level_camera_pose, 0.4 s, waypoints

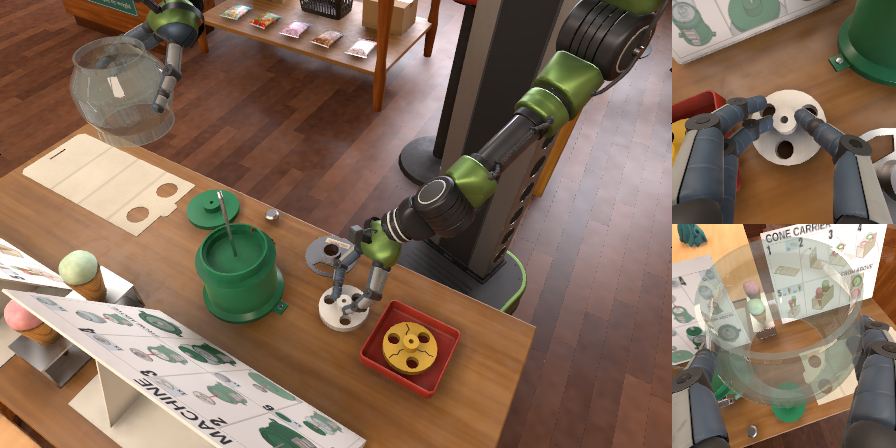R -316 395 645, -57 57 -58, -71 0 70, 126, tips 0 -77 144, 12 77 145, -12 74 146. L 16 689 440, -52 65 -55, -57 22 79, 23, tips 0 19 146, 12 -26 147, -12 -15 147. Base. Camera 1502, 0 75 67, 100 0 0
R421599411443557442429500570126t500500500i500500500m500500500 L504672360448565445443522579023t500500500i500500500m500500500 B500500500

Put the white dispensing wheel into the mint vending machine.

R421599411442557442429500570121t500543508i500452508m500461507 L503659360445566448448522583008t500490497m500511497
